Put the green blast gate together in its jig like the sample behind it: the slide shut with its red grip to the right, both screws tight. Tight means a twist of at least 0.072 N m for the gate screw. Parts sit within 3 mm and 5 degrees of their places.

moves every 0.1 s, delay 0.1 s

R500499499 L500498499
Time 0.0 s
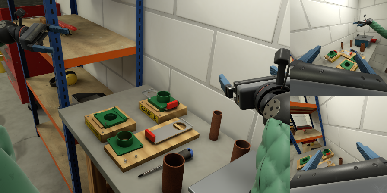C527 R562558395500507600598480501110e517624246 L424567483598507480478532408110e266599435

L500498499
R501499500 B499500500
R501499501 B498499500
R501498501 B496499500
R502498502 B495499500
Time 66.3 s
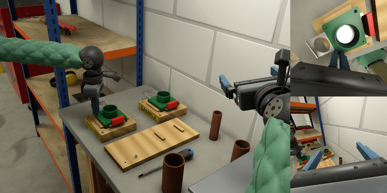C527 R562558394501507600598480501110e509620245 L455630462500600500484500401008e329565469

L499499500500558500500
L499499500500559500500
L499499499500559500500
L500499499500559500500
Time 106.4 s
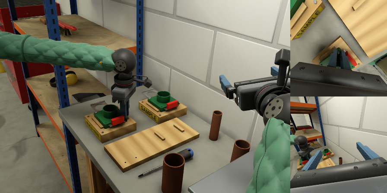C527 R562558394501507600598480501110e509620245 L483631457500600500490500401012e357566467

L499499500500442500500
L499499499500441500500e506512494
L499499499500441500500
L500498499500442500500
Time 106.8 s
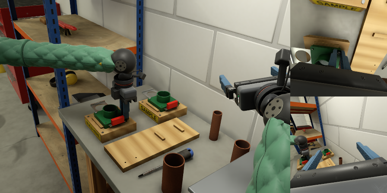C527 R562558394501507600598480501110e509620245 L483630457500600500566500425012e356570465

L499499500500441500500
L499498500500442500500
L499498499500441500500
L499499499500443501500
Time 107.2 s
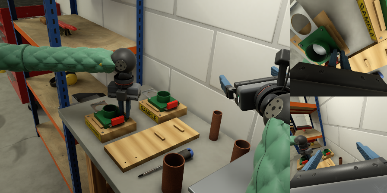C527 R562558394501507600598480501110e509620245 L483630457500600500599500489012e356575463

L499499499500441501500
L499499500500441500500
L499499500501442500500
L499499500501445500500
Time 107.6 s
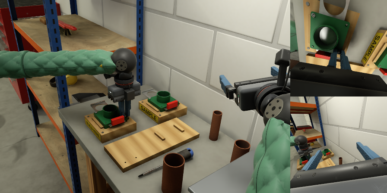C527 R563558394501507600598480501110e509620245 L483631457500600499575500566012e356582460

L500499499500464500500
L499498499500487500500
L499498500500498500500
L499499500500500500496
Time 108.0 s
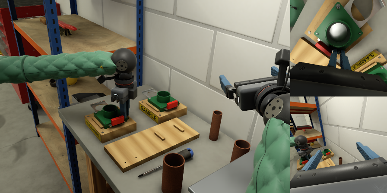C527 R562558394501507600598480501110e509620245 L483630457500600500541500591012e357587457

hold
L499498499500500500496
L499498499500500500497
hold
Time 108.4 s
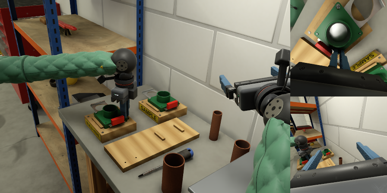C527 R562558394501507600598480501110e509620245 L483631457500600500541500591008e357587457

L499498500
L499498500500504500500
L499498500500523500500
L499498500500544500500
L499498500500557500500
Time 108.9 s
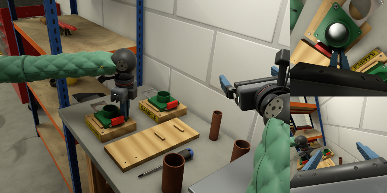C527 R562558394501507600598480501110e509620245 L483631457500600500552500586008e357585458

L499498499500558500500
L499498499500558499500
L499498500500559500500
L499498500500559500500
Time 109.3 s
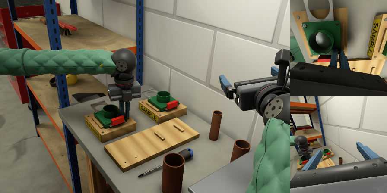C527 R562558394501507600598480501110e509620245 L483631457500600500598500521008e356578462

L499498499500558500500
L499498499500558500500
L499498500500558500500
L499498500500559500500
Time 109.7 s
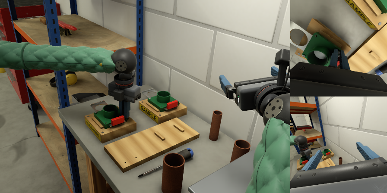C527 R562558394501507600598480501110e509620245 L483631457500600500581501442008e356572465

L499498500500560500500
L499498499500558500500
L500498499499559500500
L500498499500558500500
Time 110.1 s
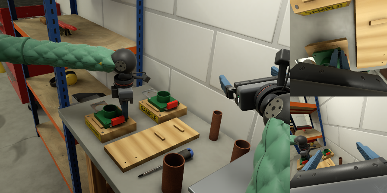C527 R562558394501507600598480501110e509620245 L483631457500600500510501401008e357566467

L500498500500558500500
L500498499500559500500
L499498499500558500500
L499498499499558500500
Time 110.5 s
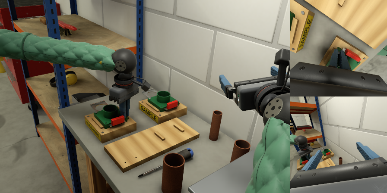C527 R562558394501507600598480501110e509620245 L483631457500600500425500433008e357561469

L499498499499558500500
L499498500500558500500
L499498500500559499500
L499498499500558500500
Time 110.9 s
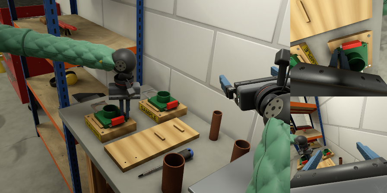C527 R562558394501507600598480501110e509620245 L483631457500600500400500500008e358557470

L499498499500559500500
L500498499500560500500
L499498500500554500500
L499498500500534500500
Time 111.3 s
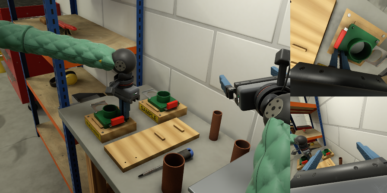C527 R562558394501507600598480501110e509620245 L483631457500600500441500581008e359553471

L499498500500514500504
hold
hold
hold
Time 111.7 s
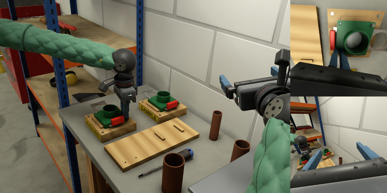C527 R562558394501507600598480501110e509620245 L483631457500600500459500591012e359552471

hold
hold
L499499499500476500500e506503498
L499499499500453500500
L499499499500442500500
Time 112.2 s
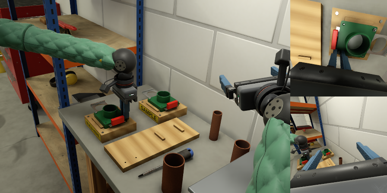C527 R562558394501507600598480501110e509620245 L483631457500600500441500581012e359552471

L499499499500441500500
L500498500500442500500
L500498500500441500500
L499498500500442500500
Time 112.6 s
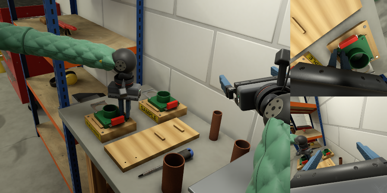C527 R562558394501507600598480501110e509620245 L483631457500600500400500499012e358557470

L499499499500442500500
L499498499501443500500
L499499499501442500500
L499498500500442500500
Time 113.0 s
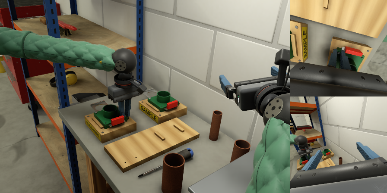C527 R562558394501507600598480501110e509620245 L483630457500600500433500426012e357561468

L499499499500441500500
L499499499500442500500
L500498499501442500500
L499499500501443500500
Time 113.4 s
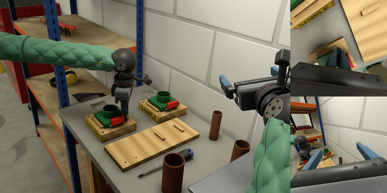C527 R562558394501507600598480501110e509620245 L483631457500600500500500400012e357565467

L499499500500442500500
L499499500500442500500
L499499499500441500500
L499498499501440500500e505512494
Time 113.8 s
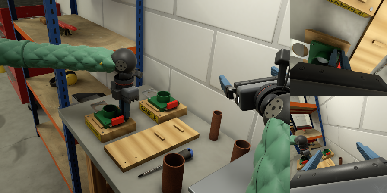C527 R562558394501507600598480501110e509620245 L483630457500600500574500433012e356571465

L499498500501442500500
L500498499500442500500
L499500499500441500500
L499499499500441500500
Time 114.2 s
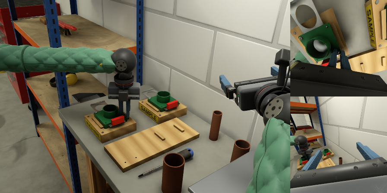C527 R562558394501507600598480501110e509620245 L483630457500600500600500510012e356576463

L499499500500446500500
L499498500500465500500
L499499499500486500500
hold
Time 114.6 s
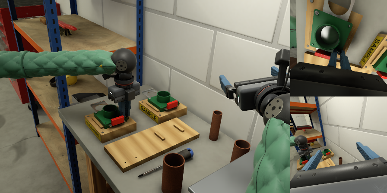C527 R562558394501507600598480501110e509620245 L483631457500600500575500566012e356582460

L499498500500500500496
L499498500
L499498500500500500496
L499498499501501500497
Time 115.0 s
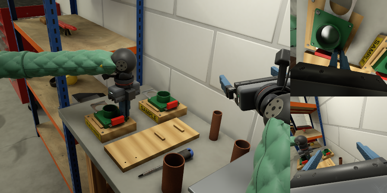C527 R562558394501507600598480501110e509620245 L483631457500600500574501567008e356582460

hold
L499499500500500500500
L500499500500503500500
L500498500500523500500
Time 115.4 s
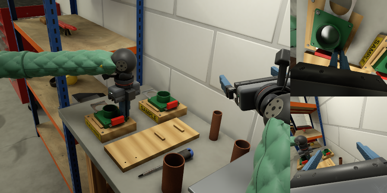C527 R562558394501507600598480501110e509620245 L483631457500600500575500566008e356582460

L499498500500545500500
L499499500500556500500
L499499499500559500500
L499499499500559500500
